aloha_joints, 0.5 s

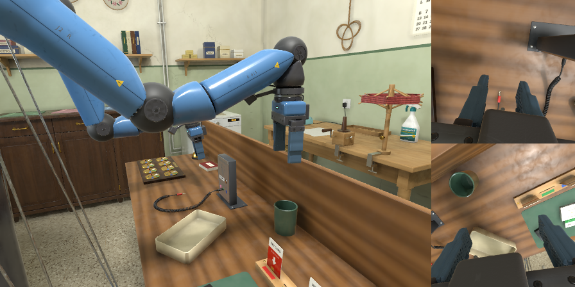R joints -6 40 75 0 -114 14, 641 -160 288, 0 0 -100, -15 -99 0, 94. L joints 13 8 101 1 -98 -10, 508 308 163, 18 2 -98, 5 -100 -1, 40. Torso joints 807. Camera 339 -706 465, 22 94 -24, 97 -24 -4
[0.224, 0.134, 1.761, 0.020, -1.716, -0.171, 0.43, -0.098, 0.690, 1.303, 0.000, -1.994, 0.251, 1.00, 0.807]

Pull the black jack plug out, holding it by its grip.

[-0.052, -0.042, 1.764, -0.080, -1.290, 0.169, 0.43, 0.025, 0.692, 1.300, -0.002, -1.992, 0.248, 1.00, 0.807]
